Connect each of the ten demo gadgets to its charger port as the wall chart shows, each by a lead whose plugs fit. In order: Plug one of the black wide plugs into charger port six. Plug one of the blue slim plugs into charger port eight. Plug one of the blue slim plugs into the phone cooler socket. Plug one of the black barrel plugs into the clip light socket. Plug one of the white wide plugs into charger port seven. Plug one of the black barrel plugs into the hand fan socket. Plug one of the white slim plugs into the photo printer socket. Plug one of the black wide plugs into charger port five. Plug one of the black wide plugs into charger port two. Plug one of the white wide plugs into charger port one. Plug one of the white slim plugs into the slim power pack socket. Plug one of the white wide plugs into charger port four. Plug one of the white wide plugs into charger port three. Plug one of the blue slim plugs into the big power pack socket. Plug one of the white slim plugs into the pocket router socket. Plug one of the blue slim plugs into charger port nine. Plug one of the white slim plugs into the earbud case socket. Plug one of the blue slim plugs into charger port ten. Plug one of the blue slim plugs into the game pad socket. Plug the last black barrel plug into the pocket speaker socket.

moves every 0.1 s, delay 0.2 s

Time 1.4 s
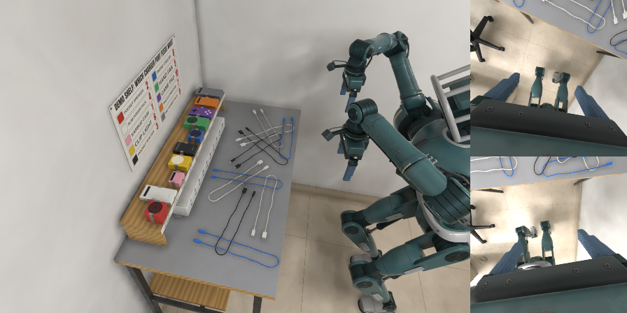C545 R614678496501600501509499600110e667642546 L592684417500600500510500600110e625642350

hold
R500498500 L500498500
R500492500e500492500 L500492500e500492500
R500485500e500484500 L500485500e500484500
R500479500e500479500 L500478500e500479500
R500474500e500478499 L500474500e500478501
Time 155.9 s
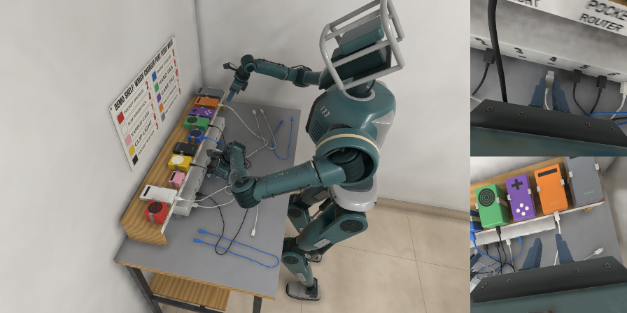C545 R497717561459591510523500597028e586696576 L477762476450586511523500597015e513693398

L495499501
L496499501
L495500502
L494500502
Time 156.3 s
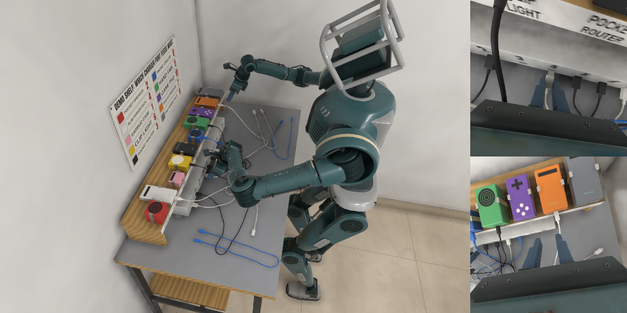C545 R497717561459591510523500597028e586696576 L475761476450586511522500598015e513692399

L492500502
L489500502
L488500503
L488500502
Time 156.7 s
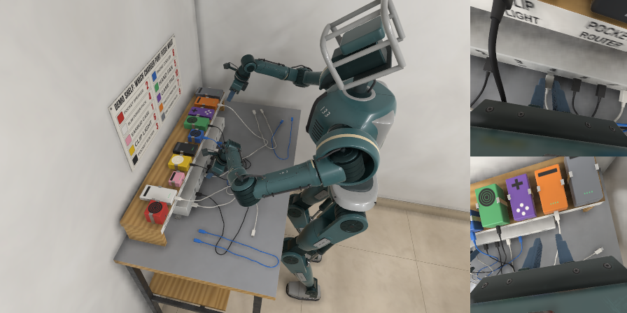C545 R497716561458590510523500597028e586696576 L474761477451587511522500598015e513692400

L491500502
hold
hold
L497500500
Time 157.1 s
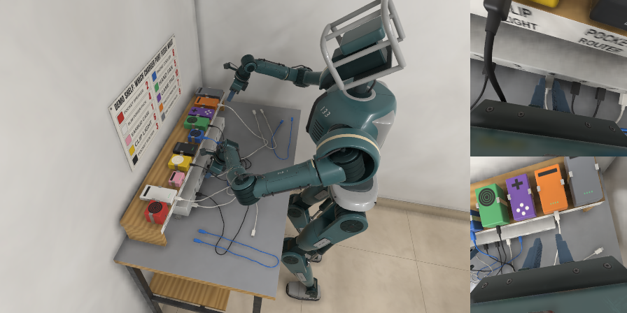C545 R497716561458590510523500597028e586696576 L472761477452587510522500598015e513692401

L501500499
L502500499
hold
hold
hold
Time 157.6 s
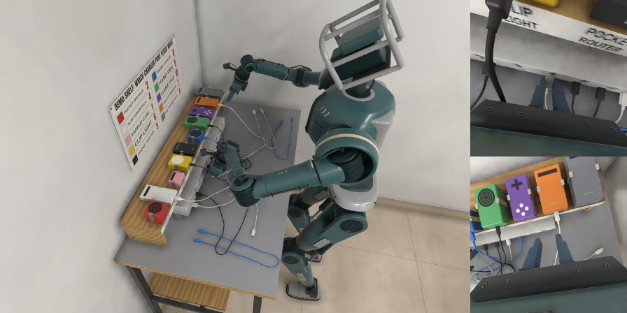C545 R497717561459591510523500597028e586696576 L472761477450586511522500598015e513692400

L500500500
hold
hold
hold
L500500500500500500513
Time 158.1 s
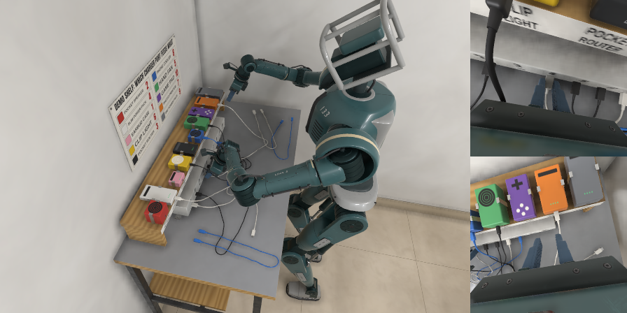C545 R497717561459591510523500597028e586696576 L472761477450586511522500598015e513692400

hold
hold
hold
hold
hold
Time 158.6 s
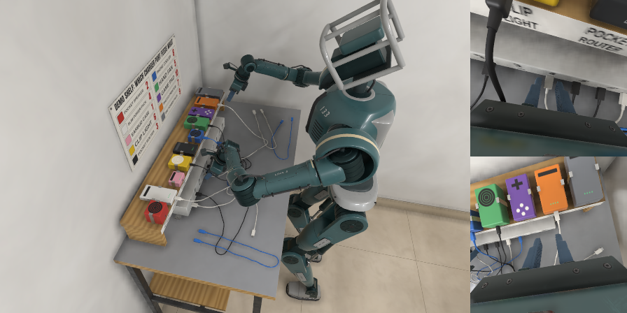C545 R497717561459591510523500597028e586696576 L472761477450586511522500598028e513692400

R507504508500509501500 L509487498
R516508516501519501500 L516472496
R523510523501526502500 L514459497
R526512527501530502500 L508452497e492477490
R527514529502532502500 L503445496e491471491
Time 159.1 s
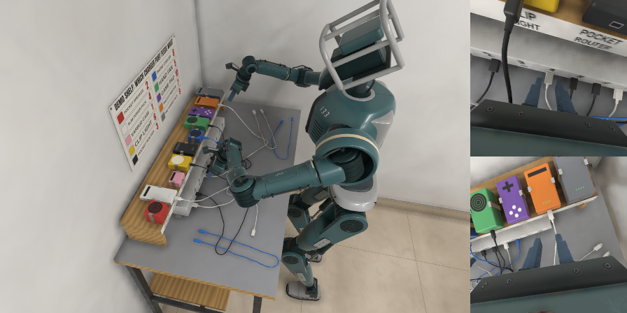C545 R501719566460590517540500592028e591697577 L477754476450586511522500598028e512689396

R528514529502533502472 L499444490500500499500e493471486
R528514529502533502500 L494453473e498477471
R529517530502532501500 L489466456500500498500e503481458
R529525531502530501500 L486481445499500497500e509486449
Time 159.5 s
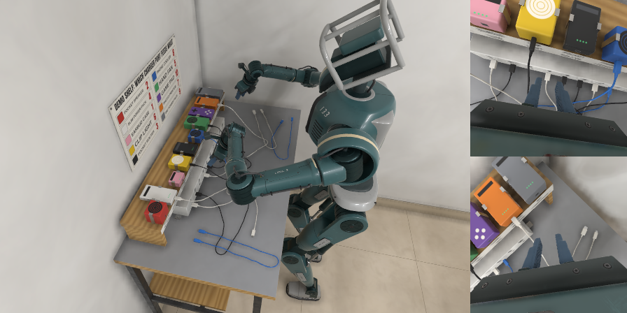C545 R512725578470588536578501563028e599698578 L477731473451586512522499597028e509678389

R529534531502527501500 L485489442499500497500e514489448
R527541528502521500500 L485493441e518490450
R523545524502514500500 L485494440499500498500
R517543517501508500500 L486494439499500497500
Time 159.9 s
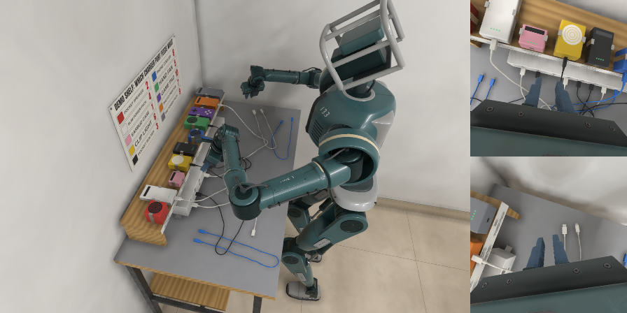C545 R524737591487587547597501526009e606701578 L471723450454588511522500597028e514672367

R510538509501504500500 L486494440499500497500
R504533503 L486494441500501498500
R501528501500500500533 L486494443500500498500
R500517500 L488495452499500498500
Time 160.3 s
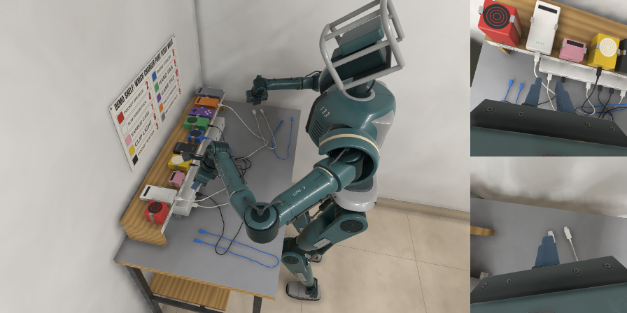C545 R531754597493586550599500515000e610705575 L465721424457590510523500597028e525670350

L491496465e514491485
L495498481e507495493
L498499493e503498497
hold
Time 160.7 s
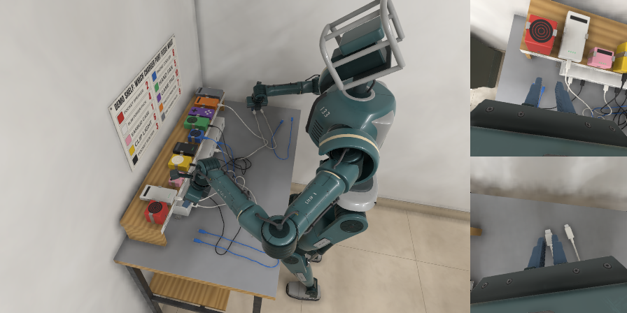C545 R531760597492587550599500515024e610707574 L461719406459590510523500597028e532667342

hold
hold
hold
hold
hold
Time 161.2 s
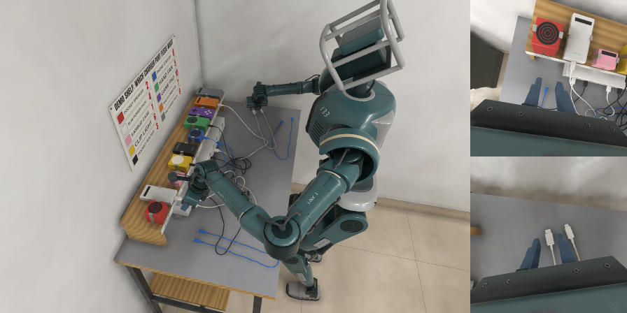C545 R531760597492587549599500515033e610707574 L461719405459590510523500597028e532667342

L499500501
hold
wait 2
R500505500
R500509500500499499500
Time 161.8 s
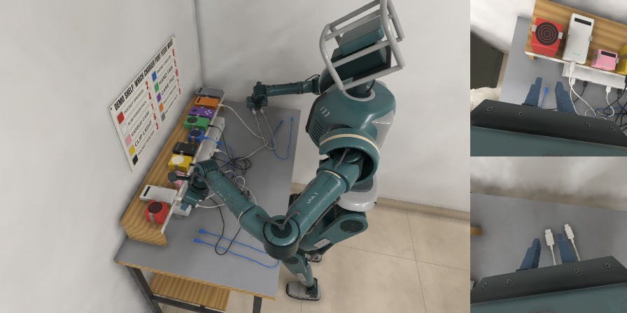C545 R531760597492587549599500515033e610706574 L460719406459590510523500597028e532667343

R501511500
R500509500500499500500
R500507500
R500505500
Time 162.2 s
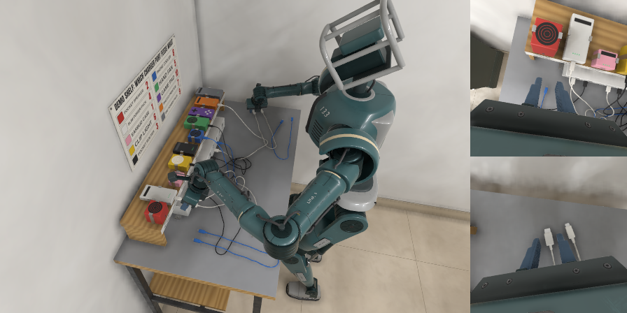C545 R531764597492587549599500516033e610708573 L460719406459590510523500597028e532667343

R500504500
R500504500
hold
hold
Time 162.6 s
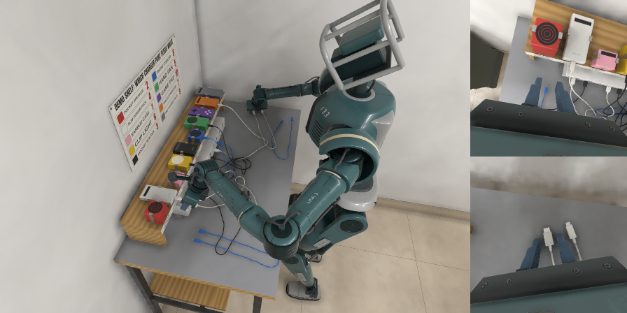C545 R531765597492587549599500516033e610708573 L460719406459590510523500597028e532667343

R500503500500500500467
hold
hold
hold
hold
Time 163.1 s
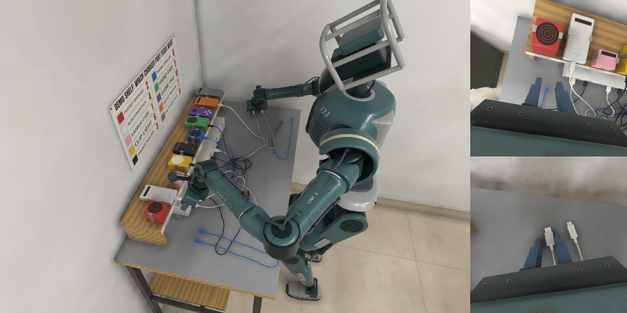C545 R530765597491586550599501516016e610708573 L460719406459590510523500597028e532667343

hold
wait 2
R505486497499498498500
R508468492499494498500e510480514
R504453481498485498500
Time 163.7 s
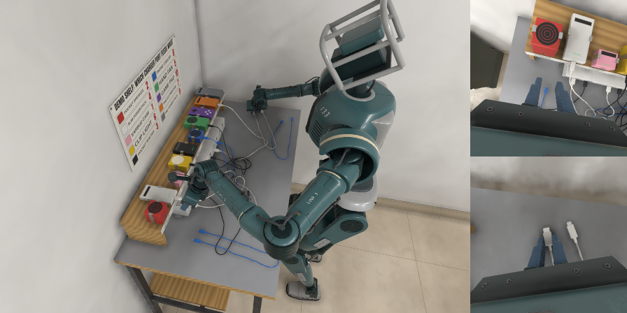C545 R530765597492587549599500516015e611708573 L460719406459590510523500597028e532667343

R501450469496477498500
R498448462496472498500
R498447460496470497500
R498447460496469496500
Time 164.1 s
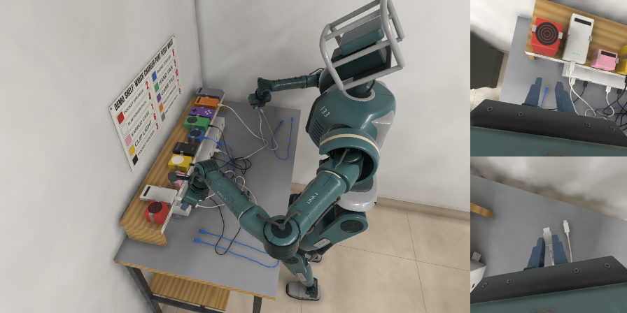C545 R532746588482588543591499541016e617695581 L460719406459590510523500597028e532667343

R497447460496470496500
R497447459496470496500
R497448458496470496500
R495454454497471497500
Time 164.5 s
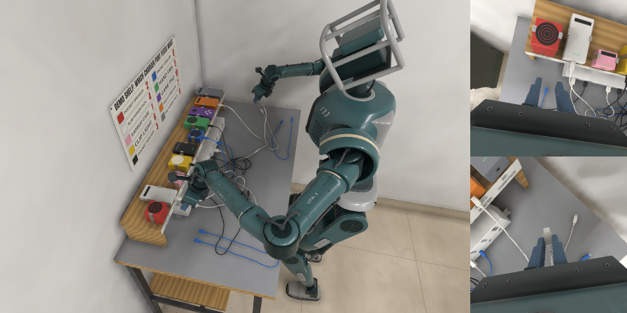C545 R532724571470591528565498576015e616685585 L460719406459590510523500597028e532667343

R493462449498472497500e463505498
R490475445499476498500e458501497 L500500500
R488488445499482499500e456496495
R487500445499487501500e458498492
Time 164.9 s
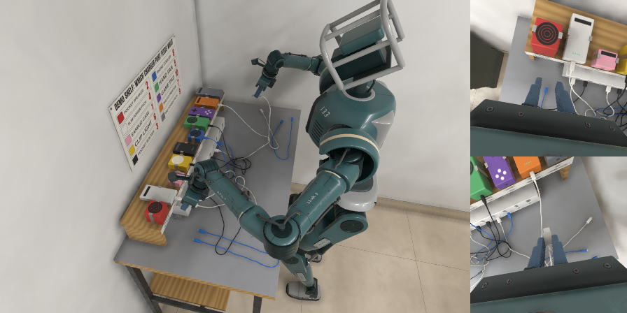C545 R530706551466593512529498596015e602686584 L460719406459590510523500597028e532667343

R485508446499489502500e459503488
R485512446499491502500e459502486
R485514447500492502500e458505481
R485514447500492502500e458504478
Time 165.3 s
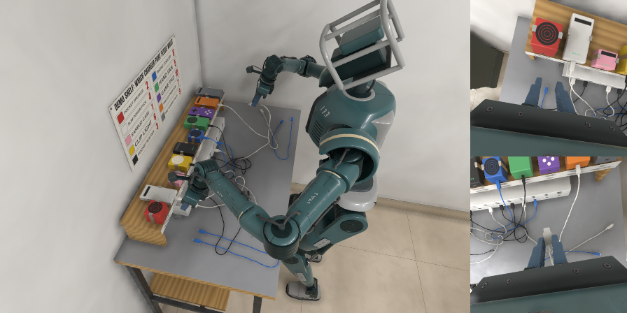C545 R524707528464593505510499599015e584686579 L460719406459590510523500597028e532667343

R485514447499492502500e460506474
R485514448499492502500
R485514448500492502500
R484514448500493502500
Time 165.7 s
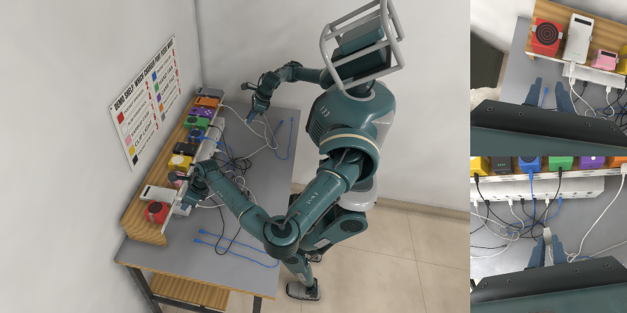C545 R518713506461592501499499600015e567689568 L460719406459590510523500597028e532667343

R483515450499495502500
R481515456499498502500
R480514462499502502500
R478513467500505503500
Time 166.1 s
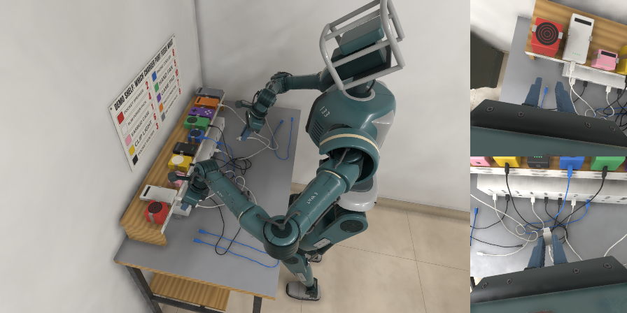C545 R511719484459591497490498600015e554694552 L460719406459590510523500597028e532667343

R477514470500507503500
R475514473499509503500e486502468
R474514474499510502500
R474514475500511503500
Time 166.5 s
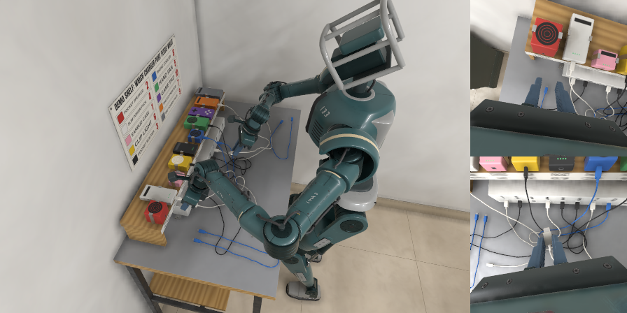C545 R502725470456590501498498600015e547697538 L460719406459590510523500597028e532667343

R474515475500511503500
R474516476500510503500
R475519478500509503500
R479526484500507503500
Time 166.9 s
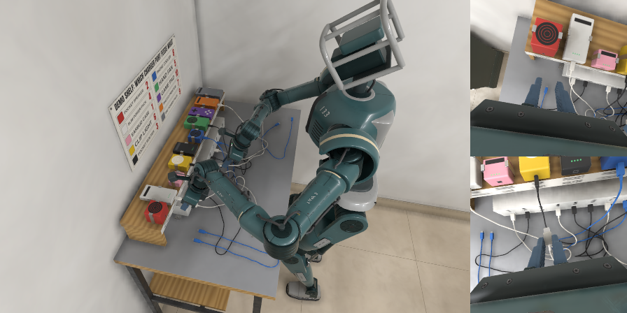C545 R490731459453588508514498599015e543697522 L460719406459590510523500597028e532667343

R483534491500505503500
R487539499500503503500
R490539504500501503500
R491536508500500502500
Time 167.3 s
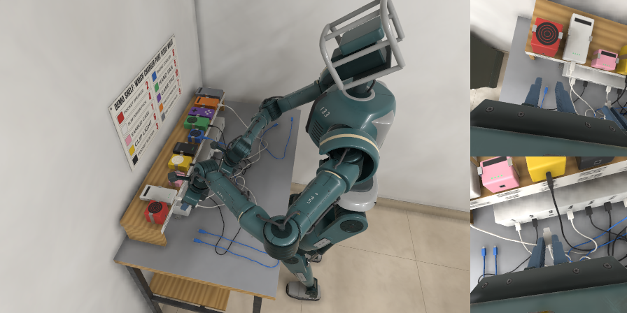C545 R482743453450586513523499597015e544701513 L460719406459590510523500597028e532667343

R492532511
R490526513500500501500
R488520512
R492511508
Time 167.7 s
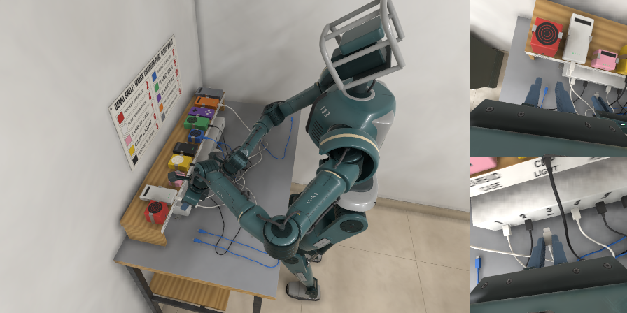C545 R478757456448584514524499597015e547705513 L460719406459590510523500597028e532667343

hold
hold
hold
R499500500
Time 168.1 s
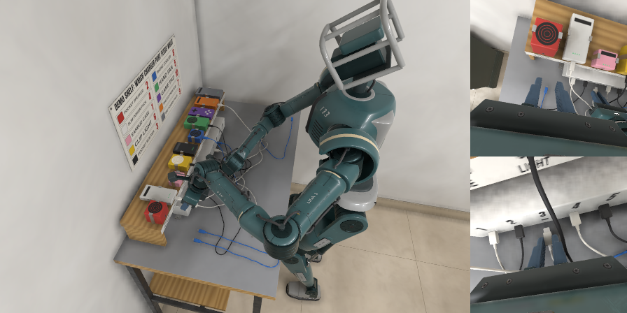C545 R475761459448584513524499597015e547706513 L460719406459590510523500597028e532667343

hold
hold
hold
R496498501500498500500
R492497502499497500500
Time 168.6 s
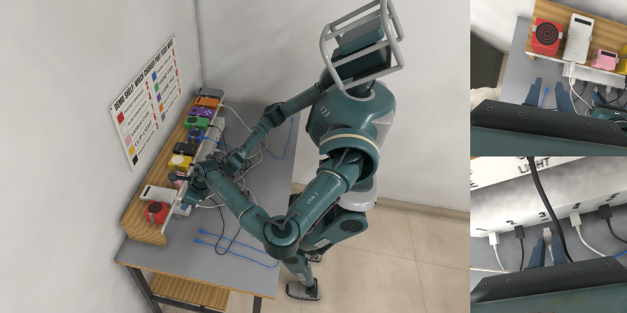C545 R475761459448584514524499597015e547706513 L460719406459590510523500597028e532667343

R491498503
R494500502
R495500501
R496500501
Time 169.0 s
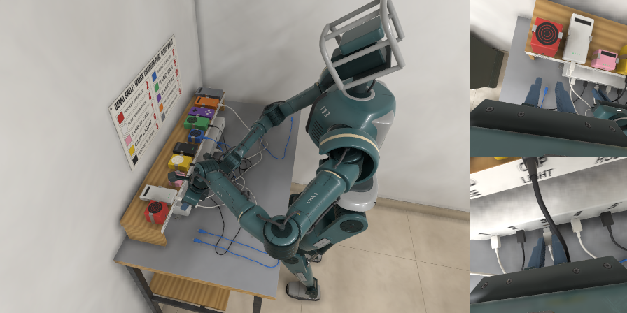C545 R472760460447584511521500598015e546705513 L460719406459590510523500597028e532667343

R495500501
R494500501
R491499503
R488499504
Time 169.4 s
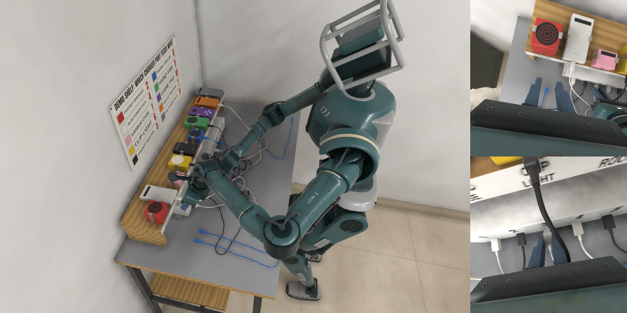C545 R471760460448585511521500598015e546704512 L461718406458590510523500597028e532667343

R486500504
R484500504
hold
hold
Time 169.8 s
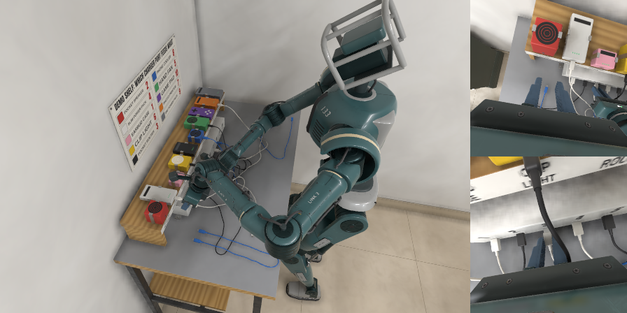C545 R470761460450586511521500598016e546704511 L461718406458590510523500597028e532667343

hold
R492498503501500506500
R497498502501500508500
R501498500
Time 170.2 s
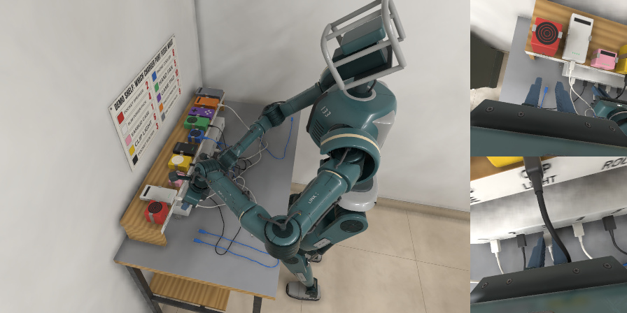C545 R470761460449585511521500598015e546704511 L461718406458590510523500597028e532667343

R504498500
R507500499
R508501497
R507501494
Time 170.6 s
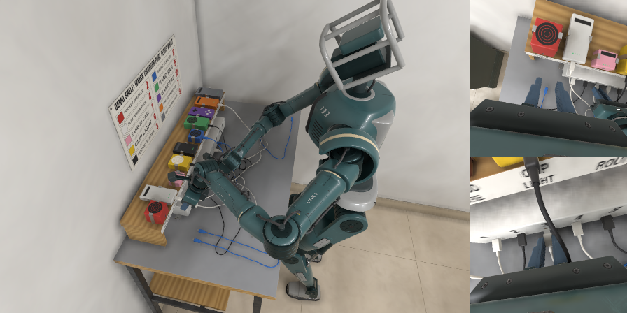C545 R472760460445582512521500598015e547705514 L460719406459590510523500597028e532667343

R506500492
R503499494
hold
R500500500
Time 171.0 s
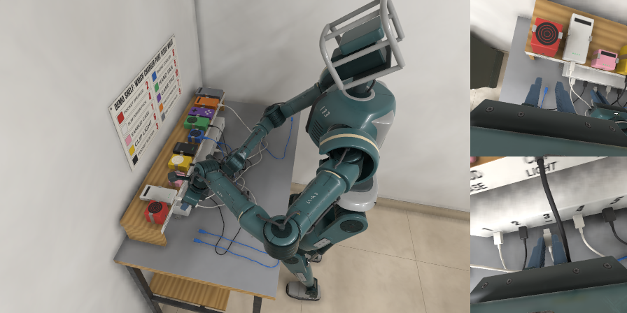C545 R474760457445582512521500598015e547706513 L460719406459590510523500597028e532667343

hold
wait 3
R497500505499501496500e496494501
R494500509499502493500
R494500508
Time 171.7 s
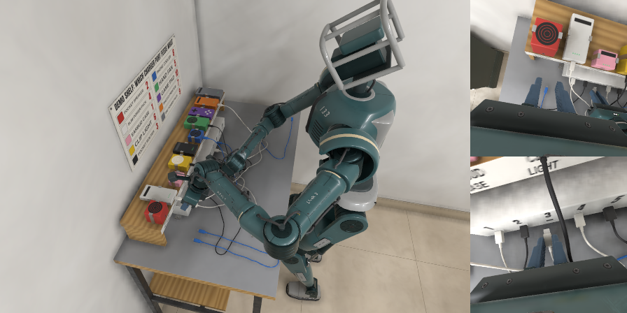C545 R474760458446584512522500598015e547705513 L460719406459590510523500597028e532667343

R495500503
R495500502
R496500501
R496500501
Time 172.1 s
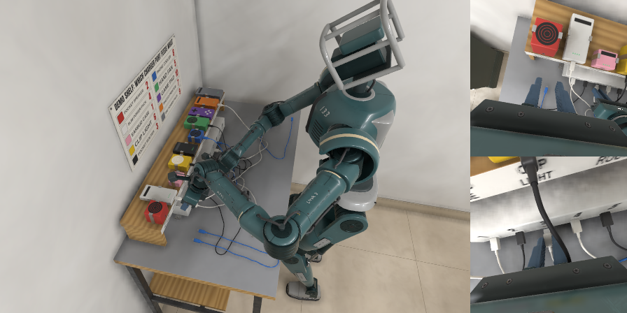C545 R471760460450586512523500597015e546704512 L460719406459590510523500597028e532667343

R496499500
hold
R498498500
R498498499
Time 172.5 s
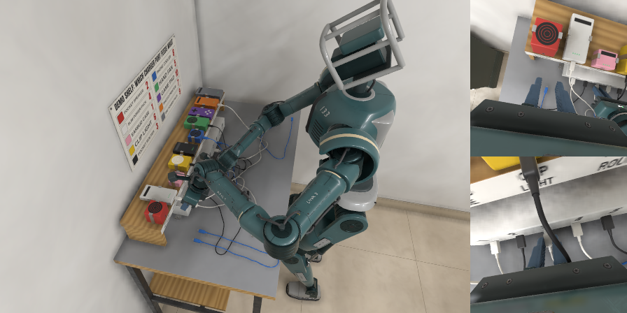C545 R470760460450586512523500597015e545703511 L460719406459590510523500597028e532667343

R498499498
R498500498
R499502498
R499502500
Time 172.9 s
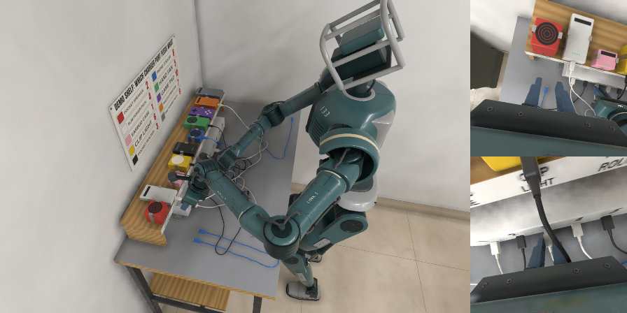C545 R470760460451586513524499597015e545703511 L460719406459590510523500597028e532667343

R499502501499499500500
R500501502
R500500503
R499499502
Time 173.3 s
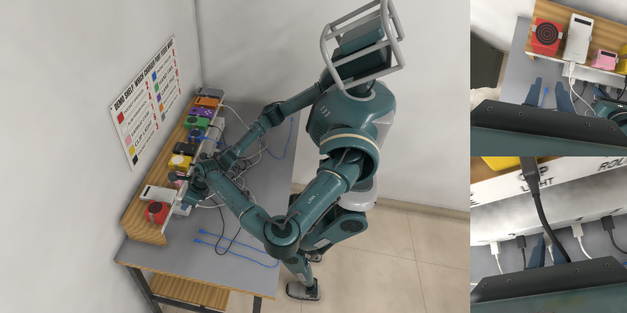C545 R470760460450586512523500597015e545703512 L460719406459590510523500597028e532667343

R499498501
R498498500
R497499500
R494500500
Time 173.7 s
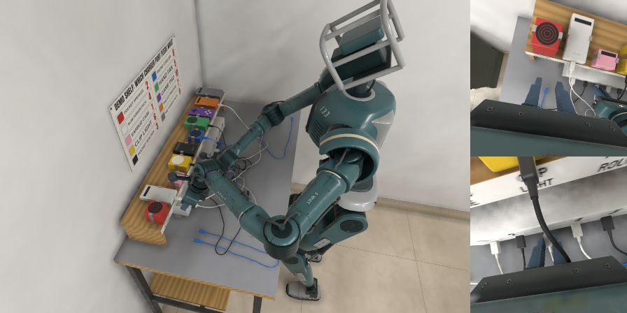C545 R470760461451586512523500597015e545703512 L460719406459590510523500597028e532667343

R492500501
R490500502
R490500502
R490500502
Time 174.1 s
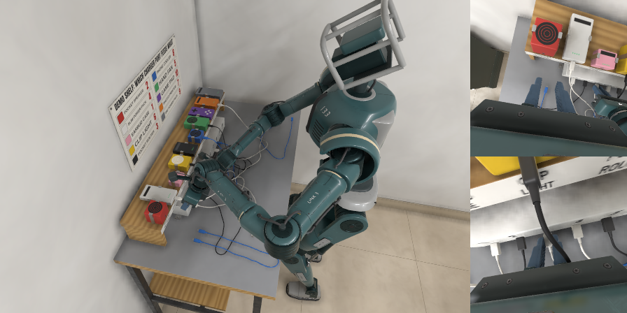C545 R469760461452587512523500597015e545703510 L461718406458590510523500597028e532667343

hold
hold
R498500500
R502500499
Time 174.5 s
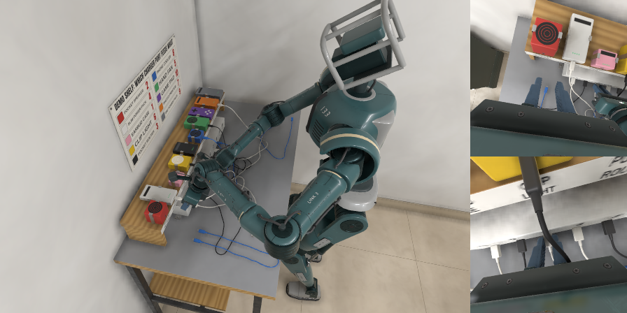C545 R468760461452587512523499597015e545702510 L461718406458590510523500597028e532667343

R503500499
hold
hold
hold
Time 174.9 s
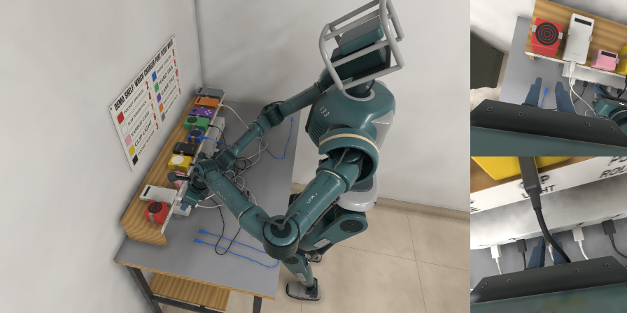C545 R468760461450586512523500597015e545703511 L460719406459590510523500597028e532667343

R500500500500500500500
hold
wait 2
R501500500500500500513
hold
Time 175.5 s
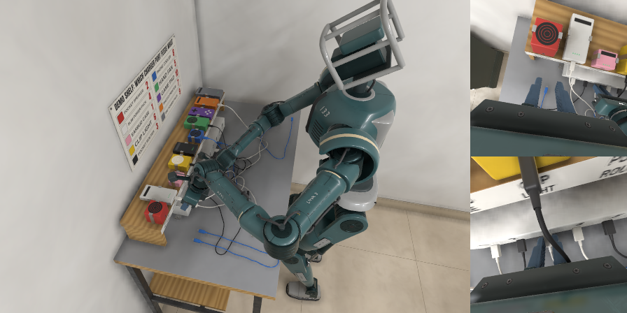C545 R468760461450586512523500597015e545703511 L460719406459590510523500597028e532667343

hold
R500500500
hold
hold
